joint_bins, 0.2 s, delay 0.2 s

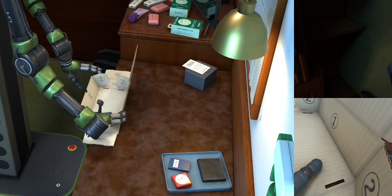R joints 16 5 50 50 -94 -45, 437 -104 727, 47 80 -37, 88 -37 31, 60, tips 0 -39 145, 12 38 147, -12 38 147. L joints -36 -35 87 -14 -51 53, 241 232 657, 73 20 -66, -67 -1 -74, 126, tips 0 75 145, 12 -74 146, -12 -74 147. Torso joints 686. Base. Camera 697 -1549 1955, -7 79 -61, 99 12 4

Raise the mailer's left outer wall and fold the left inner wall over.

128 128 128 128 128 128 134 128 128 128 128 128 128 128 128 128 126 129 127 127 128 130 255 128 128 128 128 128 128 128 128 128 128 128 128 128
